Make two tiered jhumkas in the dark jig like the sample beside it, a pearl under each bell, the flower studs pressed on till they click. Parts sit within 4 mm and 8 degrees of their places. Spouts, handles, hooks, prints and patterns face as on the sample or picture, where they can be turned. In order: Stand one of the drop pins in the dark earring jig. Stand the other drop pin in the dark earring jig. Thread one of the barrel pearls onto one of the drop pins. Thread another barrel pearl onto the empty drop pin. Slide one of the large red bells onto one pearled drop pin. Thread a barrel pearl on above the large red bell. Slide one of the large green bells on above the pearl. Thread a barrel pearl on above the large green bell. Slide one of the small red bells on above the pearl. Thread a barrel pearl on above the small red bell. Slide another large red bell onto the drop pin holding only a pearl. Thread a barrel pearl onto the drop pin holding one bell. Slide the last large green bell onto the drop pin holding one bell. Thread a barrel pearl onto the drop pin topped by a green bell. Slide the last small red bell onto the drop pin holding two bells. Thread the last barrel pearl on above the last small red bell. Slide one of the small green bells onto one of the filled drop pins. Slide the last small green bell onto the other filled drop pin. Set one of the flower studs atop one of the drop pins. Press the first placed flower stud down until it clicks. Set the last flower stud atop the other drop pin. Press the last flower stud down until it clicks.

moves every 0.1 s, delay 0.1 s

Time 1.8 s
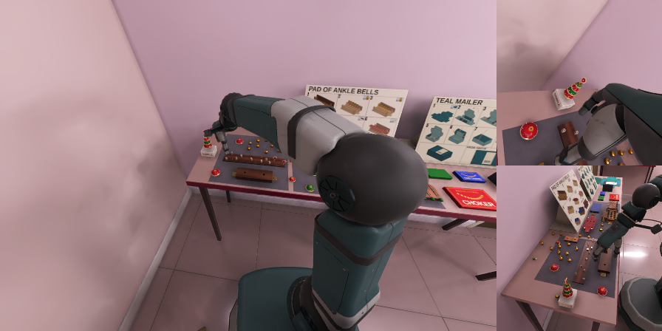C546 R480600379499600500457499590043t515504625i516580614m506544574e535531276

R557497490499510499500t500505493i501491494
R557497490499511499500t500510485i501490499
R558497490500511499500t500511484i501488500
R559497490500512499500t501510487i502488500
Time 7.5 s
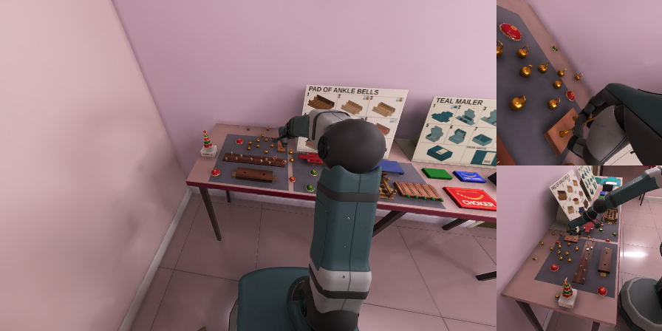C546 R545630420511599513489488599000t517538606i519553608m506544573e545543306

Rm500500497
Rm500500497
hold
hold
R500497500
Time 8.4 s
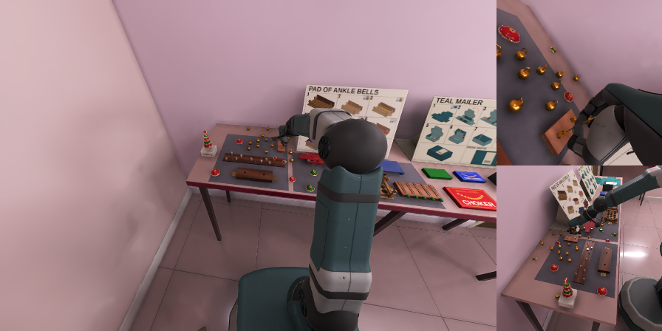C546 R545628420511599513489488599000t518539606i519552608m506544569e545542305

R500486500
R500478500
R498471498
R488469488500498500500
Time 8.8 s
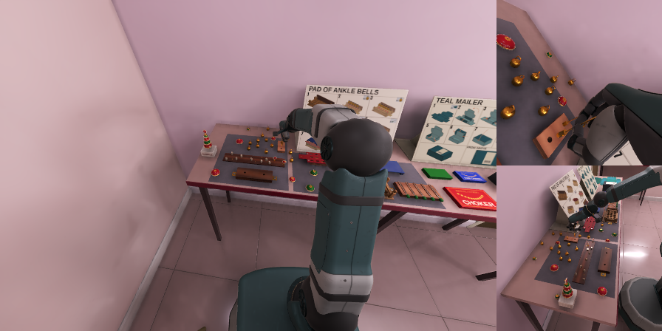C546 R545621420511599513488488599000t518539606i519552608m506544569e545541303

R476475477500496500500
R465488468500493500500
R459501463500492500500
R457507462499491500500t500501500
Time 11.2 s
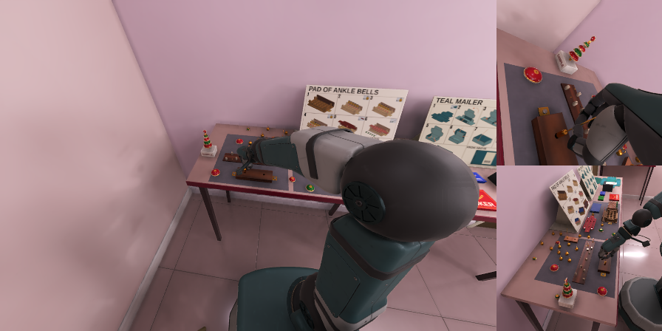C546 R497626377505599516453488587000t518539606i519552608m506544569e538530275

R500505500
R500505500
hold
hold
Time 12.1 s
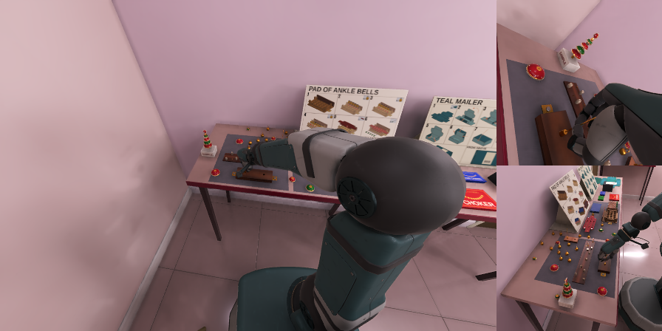C546 R497630377505599516453488587000t518539606i519552608m506544569e537531277

Rt500496500i500503500
Rt500494501i499506499
Rt500492501i499509500m500500502
Rt500496500i499507500
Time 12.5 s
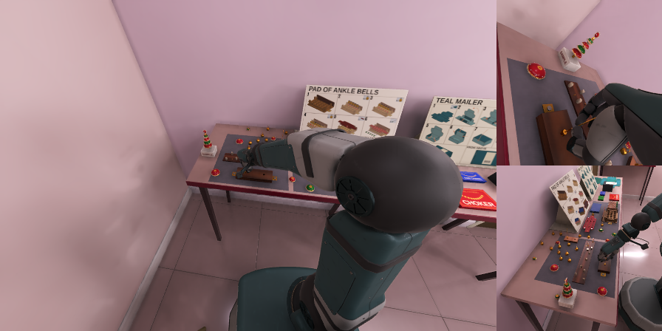C546 R497630377505599516453488587000t518535607i519556607m506544569e537531277

Rt500499499m500500502
Ri500501500m500500502
Rm500500502
Rm500500502
Rm500500502
Rm500500502
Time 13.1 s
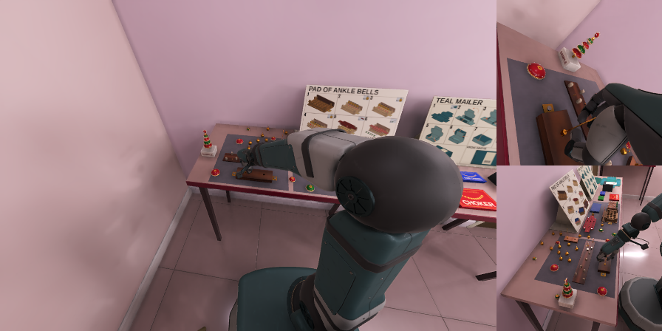C546 R497630377505599516453488587005t518532606i518562608m506543573e537531277

R500498500
R500488500
R501475500
R502462501
R505456506500502500500
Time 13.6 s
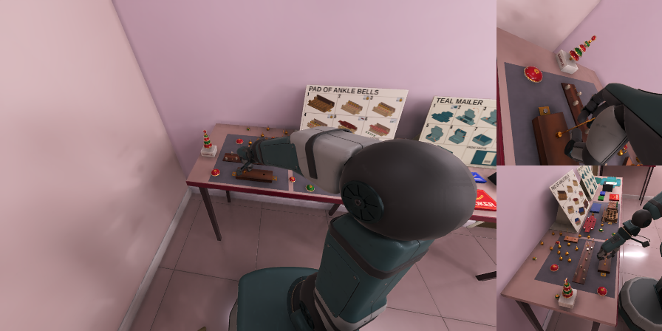C546 R498625377505599516453488587005t518532606i518562608m507543574e538530274

R516467519499506501500t500502499i500498499m500500499
R528484532499510502500t500501500i499500500m499500500
R535496539499512502500t500502499i500498499m500500499
R537500540500512502500t500501500m500500497
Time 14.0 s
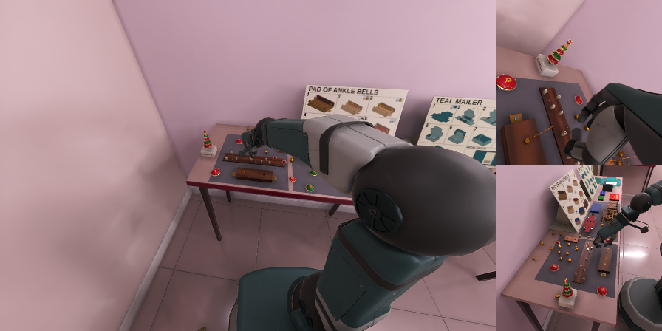C546 R504611384505599515460488591004t518533606i518561607m506543574e540530273

R538500540500512502500
R538501540500512502500i500499500m500500497
R538501541500511502500t500499501i500501501m500500503
R538500540500511502500t500501500i500499500m500500502
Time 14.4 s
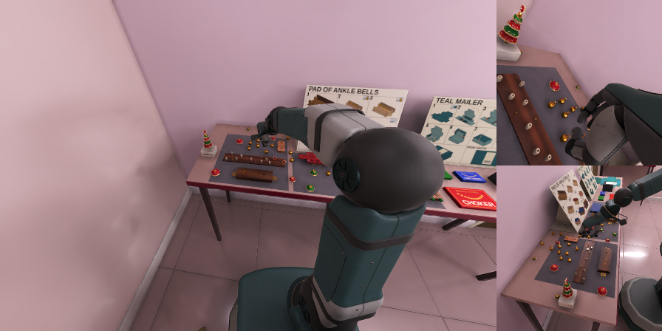C546 R519611401504599513477488597002t518534606i518560607m506543571e540533285

R538500540500510502500t500500501i500500501
R538501540501510502500m500500502
R538501540501509502500
R536501538501509502500
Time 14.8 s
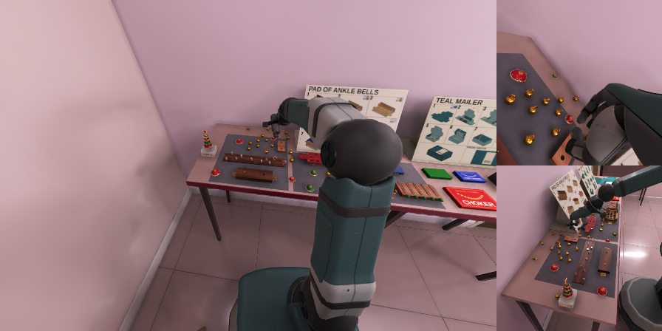C546 R534611418502599512492489599002t518534607i518560608m506543573e542538298

R529504530500507502500
R522508522501505501500
R513508512501503501500
R505507504
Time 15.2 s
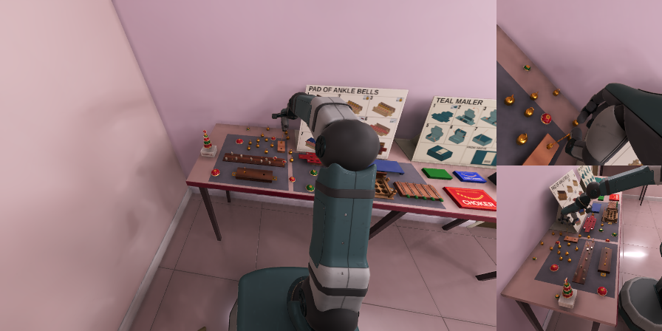C546 R546614431500599512504488599003t518534607i518560608m506543575e546546311

R501503500
hold
hold
R500500500
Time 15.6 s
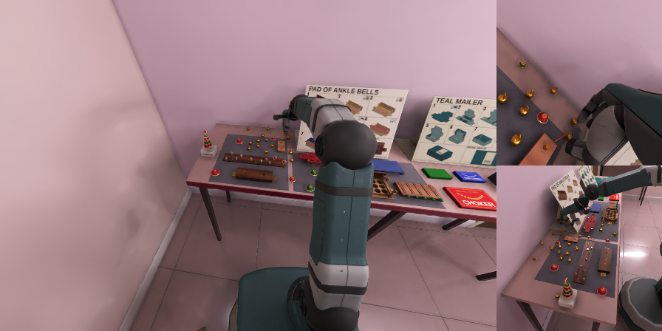C546 R547615432500599512504488599003t518534607i518560608m506543575e546546311

R500501500
R500509501
R499518501
R499525500
R500527499
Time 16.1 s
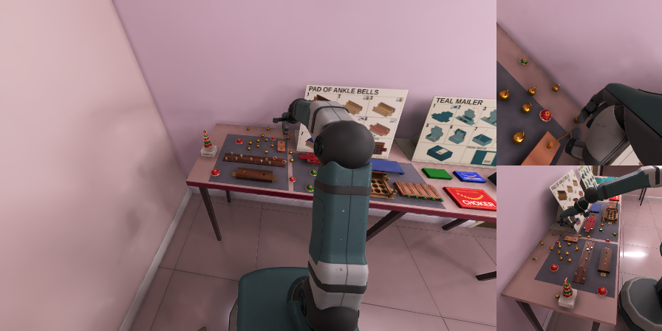C546 R547620432500599512504488599003t518534607i518560608m506543575e546547312

R500523500
R500519500
R500512500
R500507500
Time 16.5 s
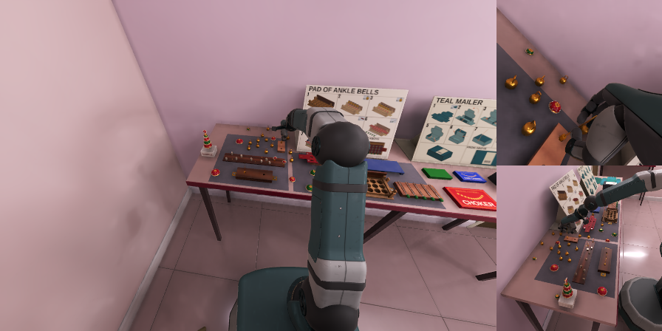C546 R547629432500599512504488599003t518534607i518560608m506543575e546549315

R500504500
hold
hold
Rt500504500i501495500
hold
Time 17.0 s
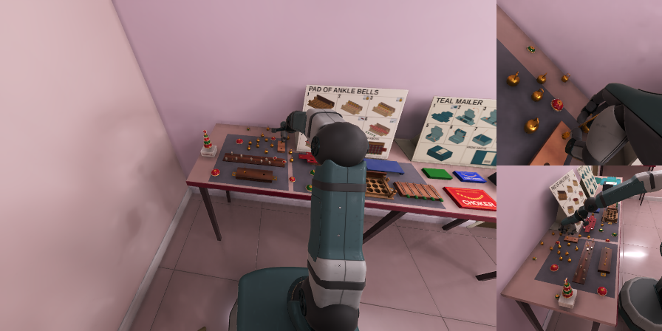C546 R547631432500599512504488599002t518534607i518560608m506543575e546549315

Ri501495500
Rt500502500i500495500
Ri500495500
Rt500502499
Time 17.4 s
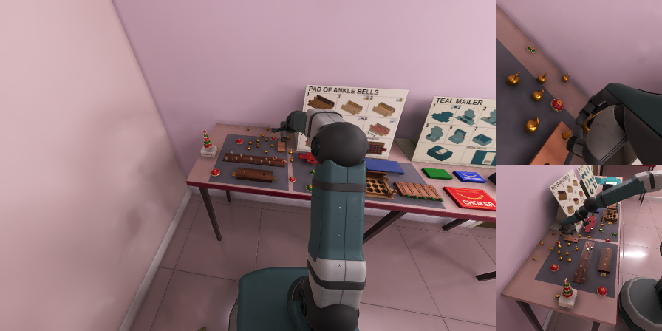C546 R547631432500599512504488599000t518538607i519555608m506543575e546549315

Rt500499499i500499499
Rt500501498i500499498m500500498
Rm500500497
Rt500503499i500498499m500500497
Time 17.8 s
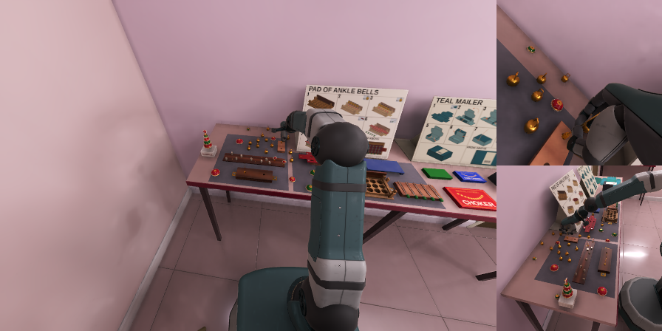C546 R547631432500599512504488599000t518538606i519552608m507543574e546549315

Rm500500497
Rt500502500m500500497
hold
hold
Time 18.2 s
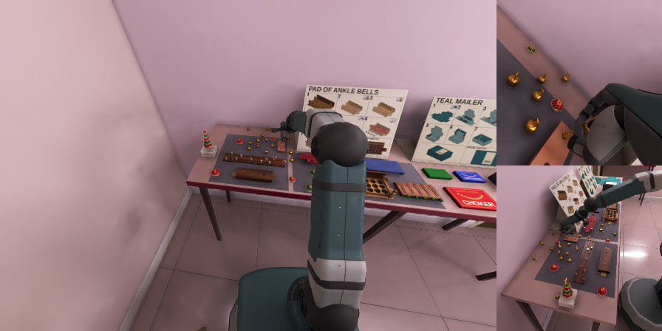C546 R547631432500599512504488599000t518539606i519552608m507543570e546549315

R500497500
R500494500
R500493500
R500492500
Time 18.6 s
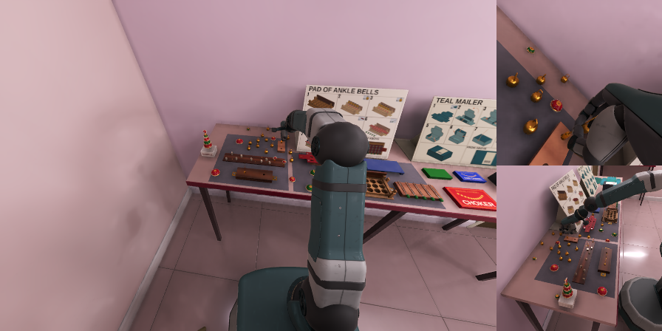C546 R547629432500599512504488599000t518539606i519552608m507543569e546549314

R501490500
R500486499
R499480497
R496475493500499500500
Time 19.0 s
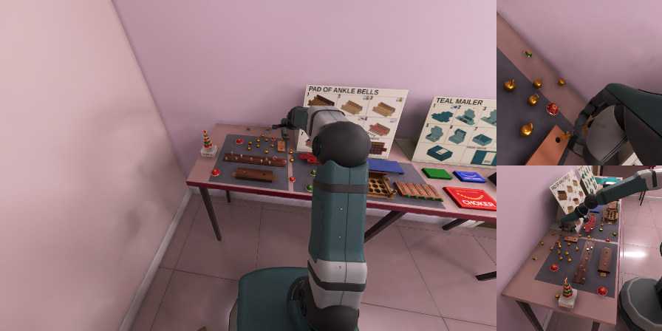C546 R547624432500599512504488599000t518539606i519552608m507543569e546547312

R489481477500498500500
R481491460500496500500
R477498451500496500500
R476501450499495500500
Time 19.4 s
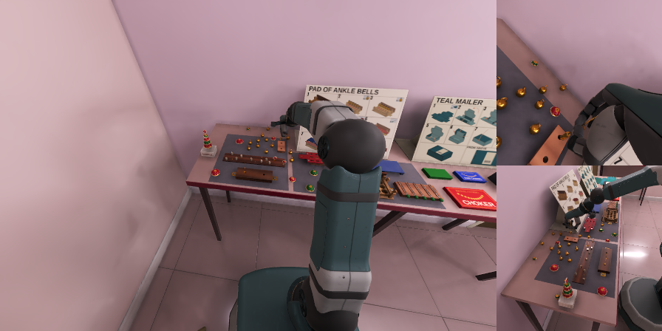C546 R542618423500599513501487599000t518539606i519552608m507543569e544541304

R475503449499495500500
R474502449499495500500
R474502449499495500500
R474502450499494500500
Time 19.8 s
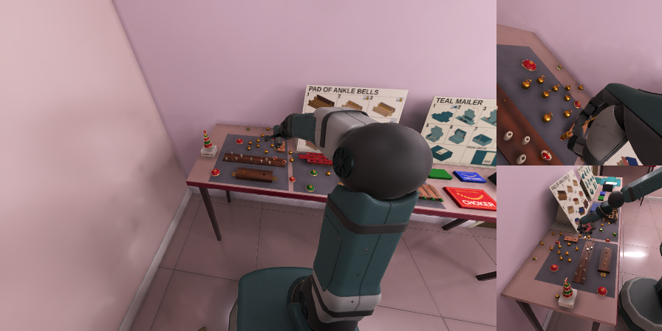C546 R531618399499599513493487599000t518539606i519552608m507543569e542532282

R474503450499493500500
R475503452499493500500
R480509461499495500500
R485514472499496501500
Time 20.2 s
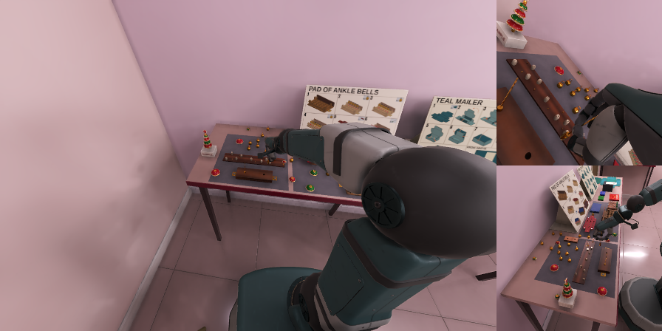C546 R522619380499599513485487598000t518539606i519552608m507543569e542529269

R491514485
R495509495
R498504499
hold
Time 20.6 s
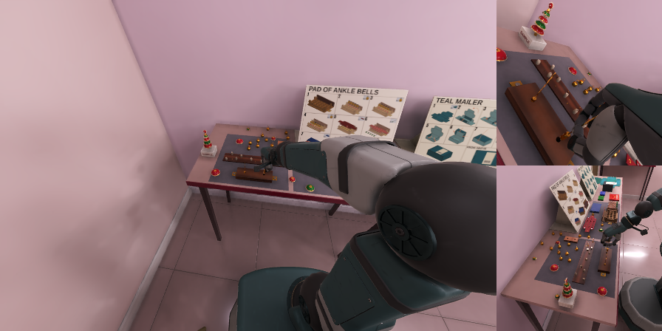C546 R518625373497599512482488598000t518539606i519552608m507543569e543529266

R500500500
hold
hold
hold
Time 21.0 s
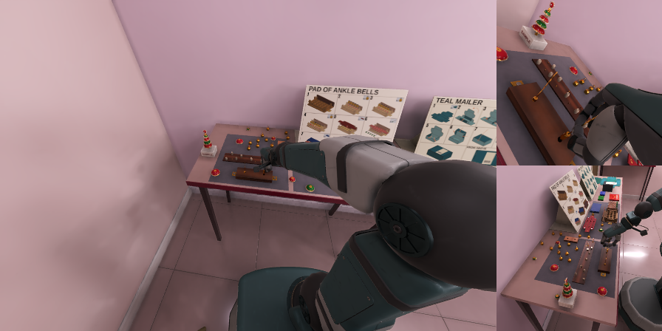C546 R518625373497599512482488598000t518539606i519552608m507543569e543529266

R501501501
R501503501
R501504501
R501504500
R501504500
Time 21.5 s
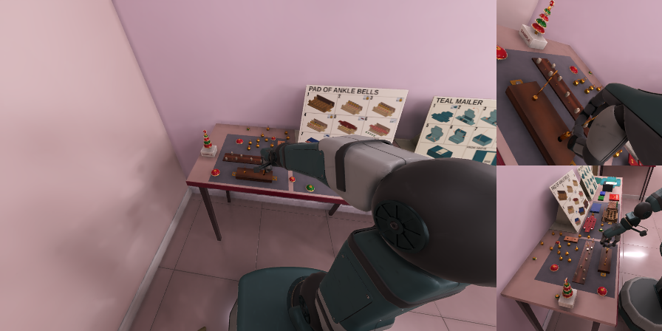C546 R518626373498599512482488598000t518539606i519552608m507543569e542529267

R500504500
R500504500
R500505500
hold
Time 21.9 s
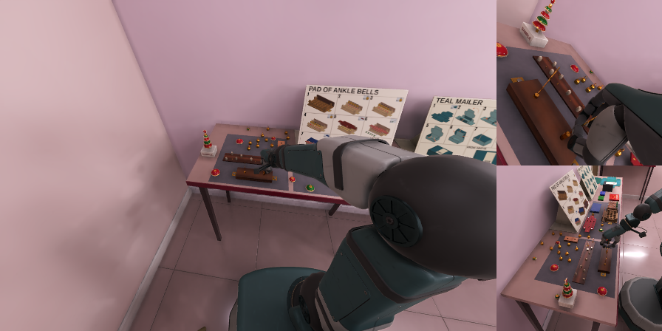C546 R519628373498599512482488598000t518539606i519552608m507543569e542529268

hold
hold
R500502500
R500505500t501501499
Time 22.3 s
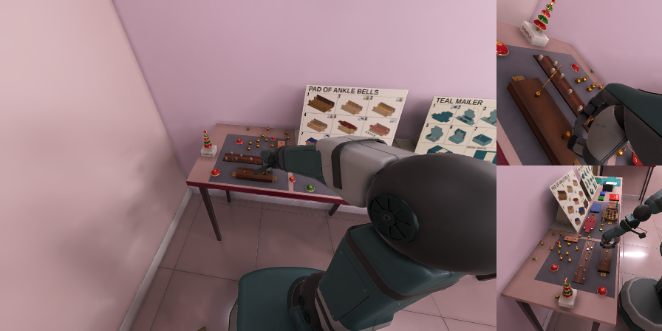C546 R519628373498599512482488598000t518539606i519552608m507543569e542529269

Rt500501500i500499500
Rt500499500i500501500
Rt500497500i500503500
Rt500494501i499506499
